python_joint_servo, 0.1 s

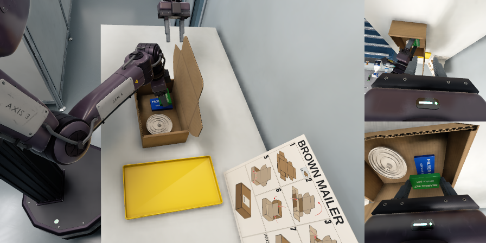R joints 19 3 -54 77 -11 -76 64, 462 60 919, 30 0 -95, -1 100 -1, 74. L joints 48 49 -54 71 -75 19 12, 521 210 1059, 0 -71 -71, 100 1 -1, 40. Torso joints 945. Base. Camera 309 -473 1589, 25 50 -83, 96 -22 16
right.servo_j([0.330, 0.052, -0.944, 1.351, -0.195, -1.319, 1.117])
right.gripper.move(0.074)
left.servo_j([0.843, 0.855, -0.934, 1.232, -1.300, 0.333, 0.205])
left.gripper.move(0.040)
torso.move(0.945)
base.move(0.000, 0.000, 0.000)

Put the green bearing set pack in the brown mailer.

right.servo_j([0.341, 0.048, -0.983, 1.264, -0.164, -1.237, 1.122])
right.gripper.move(0.053)
left.servo_j([0.841, 0.857, -0.933, 1.236, -1.299, 0.333, 0.206])
